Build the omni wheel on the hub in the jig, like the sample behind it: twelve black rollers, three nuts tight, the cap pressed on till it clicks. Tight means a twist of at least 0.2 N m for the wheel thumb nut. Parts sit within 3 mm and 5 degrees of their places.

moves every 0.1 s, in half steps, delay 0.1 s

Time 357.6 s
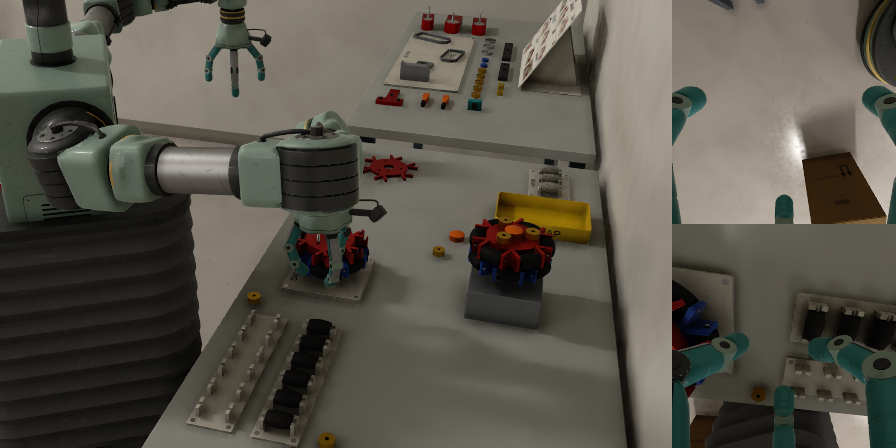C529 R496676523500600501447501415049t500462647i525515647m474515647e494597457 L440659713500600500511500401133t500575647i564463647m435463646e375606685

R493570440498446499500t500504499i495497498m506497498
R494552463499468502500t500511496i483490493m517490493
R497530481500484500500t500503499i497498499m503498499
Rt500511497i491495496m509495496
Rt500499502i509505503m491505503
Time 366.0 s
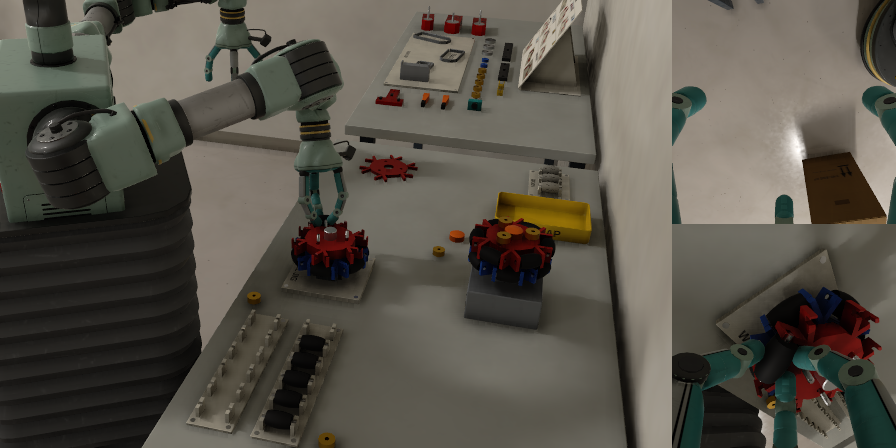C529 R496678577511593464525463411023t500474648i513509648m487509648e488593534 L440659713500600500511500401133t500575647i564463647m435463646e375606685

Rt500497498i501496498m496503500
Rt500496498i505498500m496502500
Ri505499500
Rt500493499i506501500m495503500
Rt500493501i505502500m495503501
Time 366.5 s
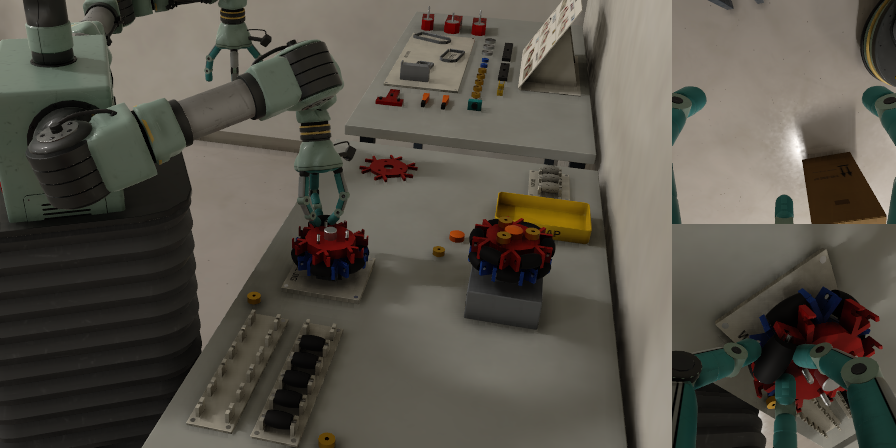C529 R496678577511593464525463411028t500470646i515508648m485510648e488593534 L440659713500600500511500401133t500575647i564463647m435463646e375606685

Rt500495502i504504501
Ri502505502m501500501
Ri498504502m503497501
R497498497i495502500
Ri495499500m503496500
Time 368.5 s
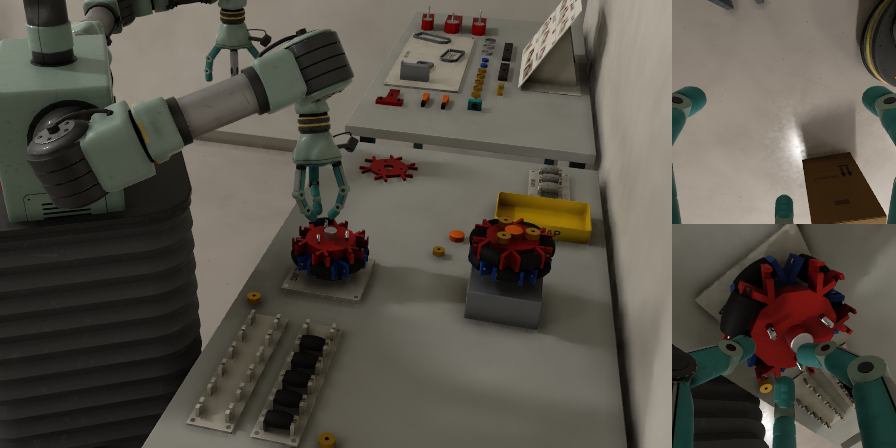C529 R495670565509595470516469406034t500466647i518510647m483511647e492585521 L440659713500600500511500401133t500575647i564463647m435463646e375606685

R489512309529536499500
R487528308528536501500
R489540311527536503500
R488550313526536505500
R489556320524534506500
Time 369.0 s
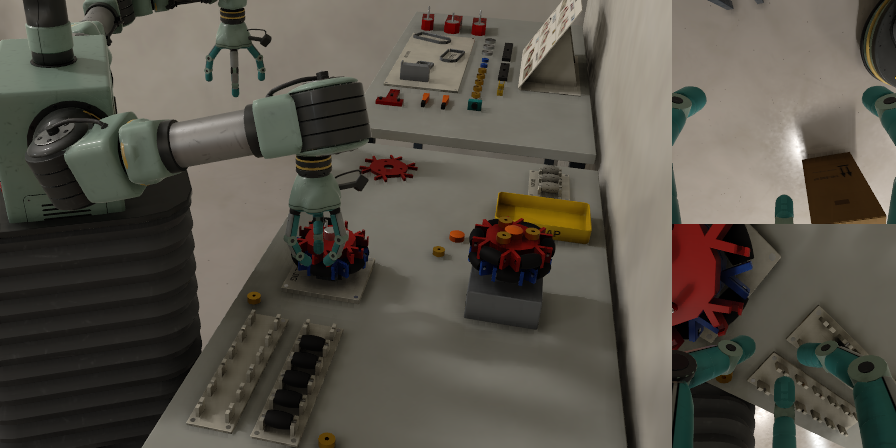C529 R494674530505599487494487401035t500466647i518510647m482511647e497587478 L440659713500600500511500401133t500575647i564463647m435463646e375606685

R489560341522530505500
R490564368517524505500
R492564410512518503500
R495564444
R496560472
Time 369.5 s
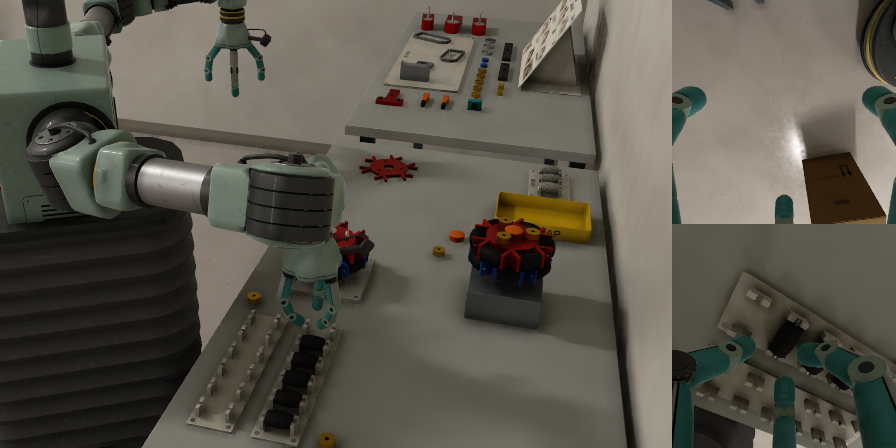C529 R493686504500600499477499403035t500466647i518510647m482511647e487598442 L439658712500600500511500401133t500575647i564463647m435463646e375606685

R498554488
R500542496
R499532497
hold
R497508497
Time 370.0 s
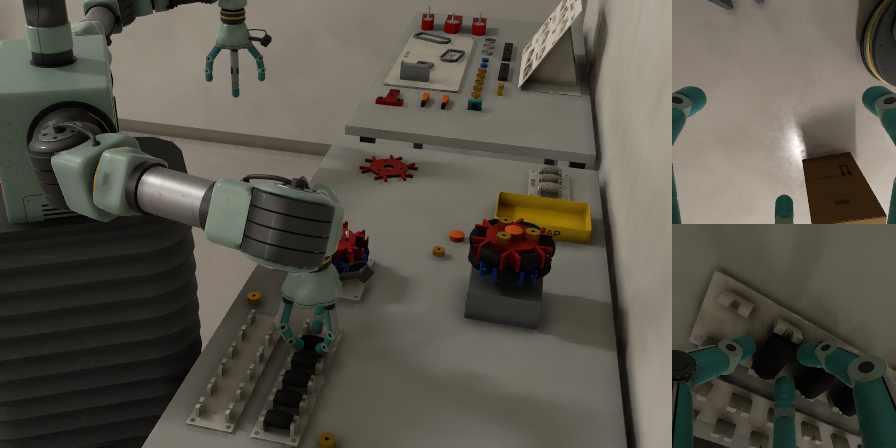C529 R493695502500600499476499403035t500466647i518510647m482511647e486605439 L440659713500600500511500401133t500575647i564463647m435463646e375606685

hold
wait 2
Rt500506501i496498501m503498501
hold
Rt500507500m503498500
Rt500507499i495497499m505497499
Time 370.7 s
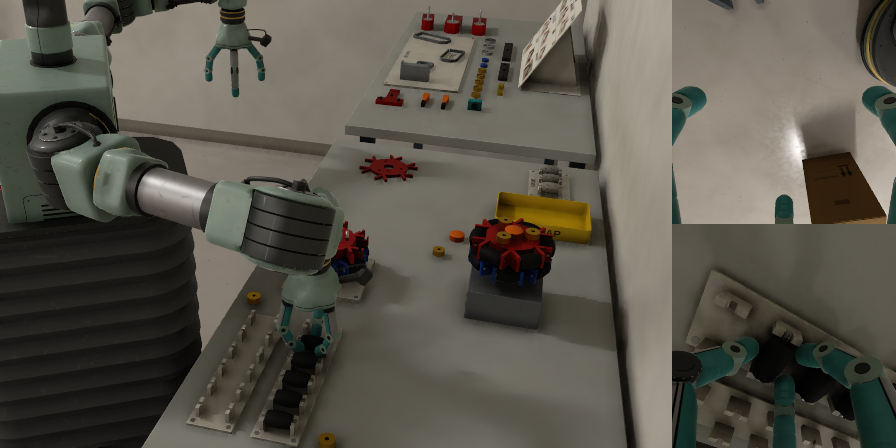C529 R493696502500600499476499403029t500470647i516509648m484510648e486606440 L440659713500600500511500401133t500575647i564463647m435463646e375606685

Rt500509499i495497499m505497499
Rt500509498i494496498m505497499
Rt500510498i494495497m505496499
Rt500512496i493493496m505495498
Rt500514495m506494497
Ri494492496m506492496
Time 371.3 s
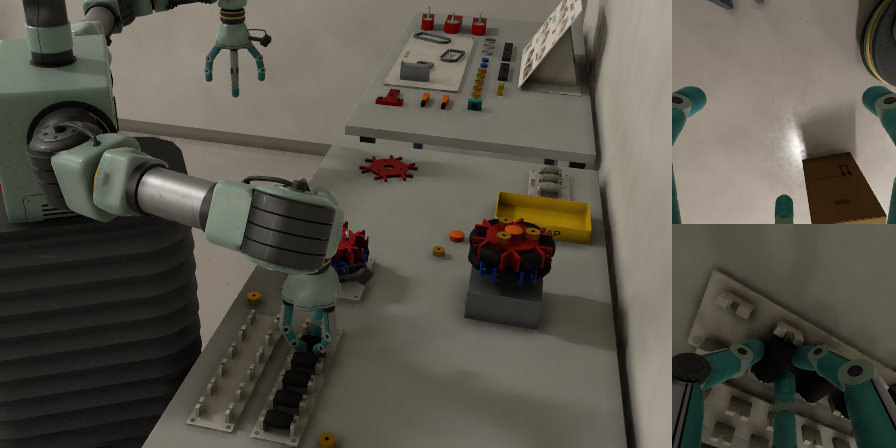C529 R493696502500600500476500403022t500474648i513508648m487508648e486606440 L440659713500600500511500401133t500575647i564463647m435463646e375606685

Rt500515494
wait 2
R499498497
R499494497
R499484497
R499472502502500501500
R503452512504496500500
R510434532510488502500
R520422561516476503500
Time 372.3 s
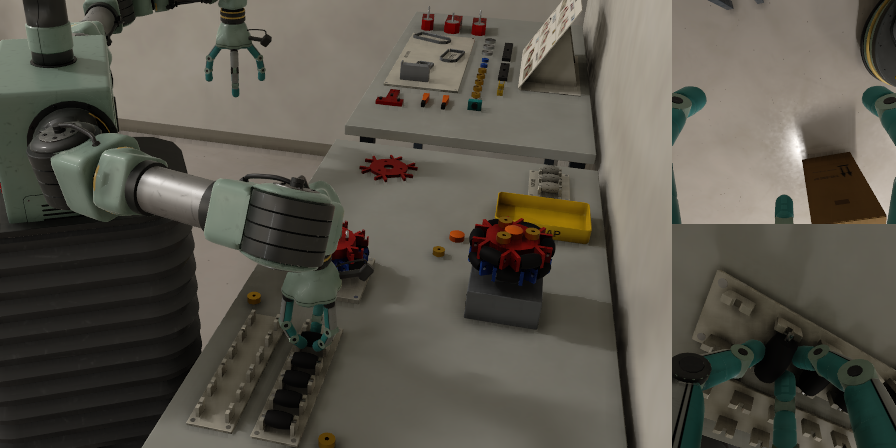C529 R493693503500600500476500403022t500474648i513508648m487508648e486604439 L440659713500600500511500401133t500575647i564463647m435463646e375606685

R533414588524466504500
R542414617531454504500
R548418638538446503500
R548436644539444499500
R541456639538448497500
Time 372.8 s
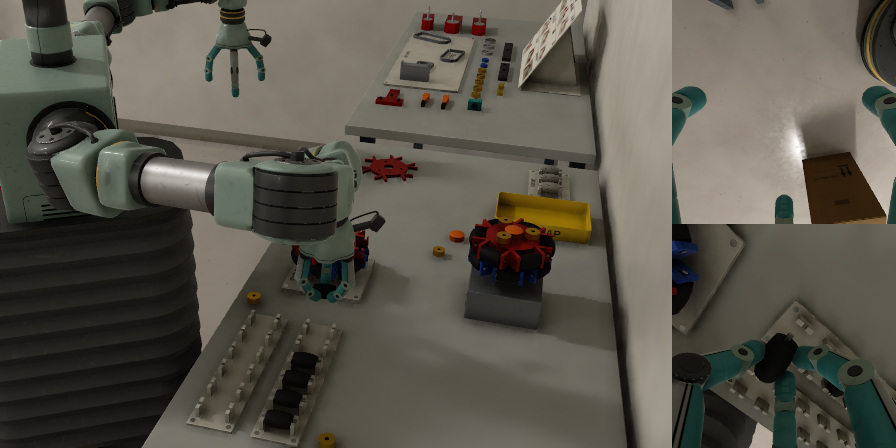C529 R499678520496599514497514401022t500474648i513508648m487508648e489598445 L440659713500600500511500401133t500575647i564463647m435463646e375606685

R532480620532458496500e534516569
R521500595525470497500
R511512566516482498500
R503516540
hold
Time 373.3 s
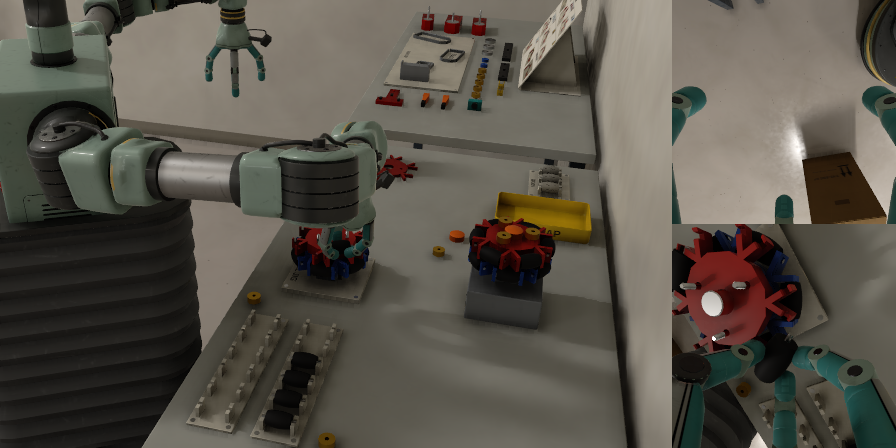C529 R505674542491595531523532408022t500474648i513508648m487508648e495600457 L440659713500600500511500401133t500575647i564463647m435463646e375606685

hold
R497500501503500499500
hold
hold
R499498497
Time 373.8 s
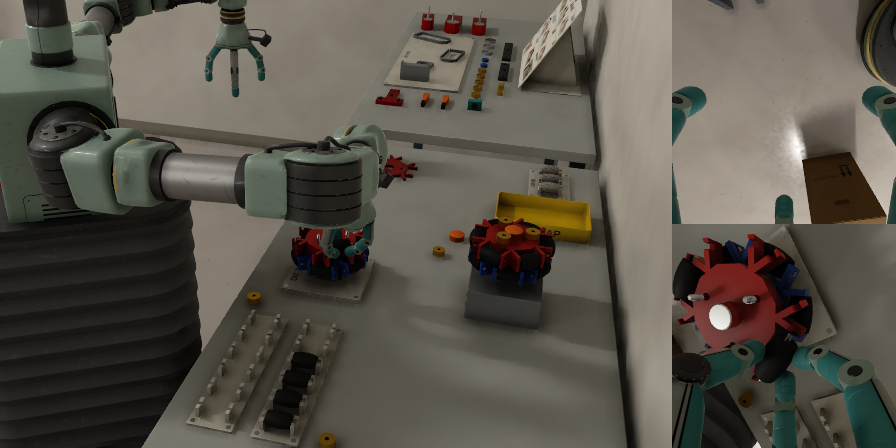C529 R505675545491594533525534409022t500474648i513508648m487508648e496602459 L440659713500600500511500401133t500575647i564463647m435463646e375606685

hold
R499500497
R500502496
R500506496500498500500
R500510496
R499512497
R499512497
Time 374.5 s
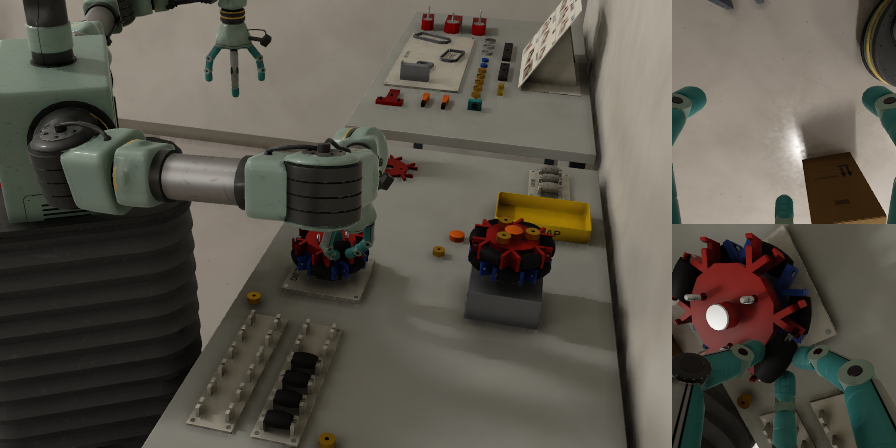C529 R505676545491594533525534410022t500474648i513508648m487508648e496603459 L440659713500600500511500401133t500575647i564463647m435463646e375606685

R499514497500500500500
R499514497
R498512499
R498510499
hold
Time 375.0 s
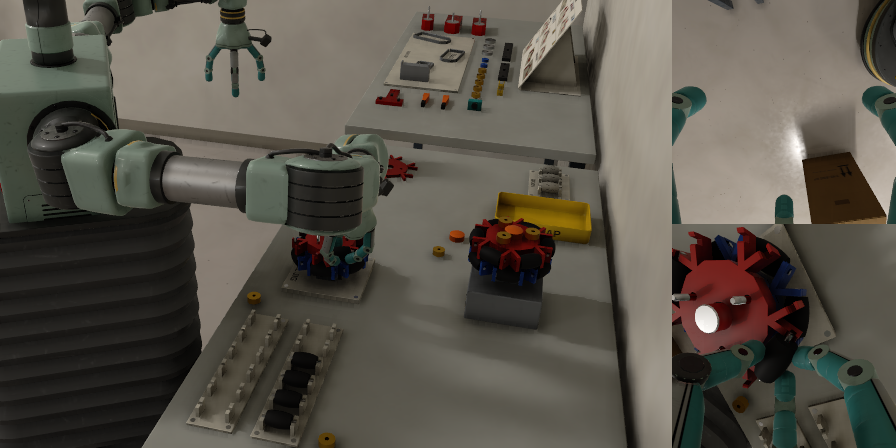C529 R505679545491594533526534410022t500474648i513508648m487508648e496604459 L440659713500600500511500401133t500575647i564463647m435463646e375606685

hold
hold
hold
Rt500494499i504502500m496502500
Rt500495499
Rt500496498
